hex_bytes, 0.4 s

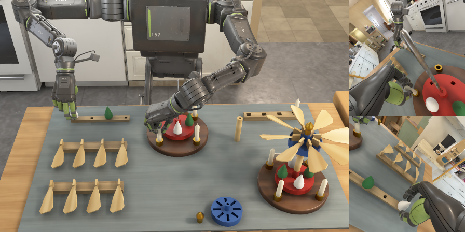R -349 956 1107, 0 100 0, 2 0 -100, 31, tips 15 24 124, 24 70 125, 6 70 125, -10 40 66, -22 40 59. L -44 914 975, -2 100 6, 97 4 -23, 5, tips 15 -35 124, 24 -54 126, 6 -56 125, -10 -43 56, -22 -42 51. Base. Camera 1008, 0 66 75, 100 0 0

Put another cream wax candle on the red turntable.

8017FC7FE800800800CEC80282F8008007C28018007AB801800800800800800800800800800800800800D3B7DD8F783081B72582880276181E80280980F7F97FC80F800800800
